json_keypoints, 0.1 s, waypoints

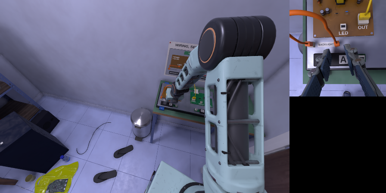R 518 274 71, 37 17 -91, 47 -88 2, 31. Base. Camera -14 174 739, 54 32 -78, 51 -86 0
{"arm": {"points": [473.5, 253.1, 180.6, 506.3, 296.6, 70.6, 530.4, 251.6, 71.9]}, "base": [0.0, 0.0, 0.000]}

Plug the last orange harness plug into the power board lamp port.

{"arm": {"points": [474.0, 252.8, 177.8, 510.4, 293.2, 68.9, 529.7, 257.0, 69.7]}, "base": [1.0, -0.8, 0.000]}
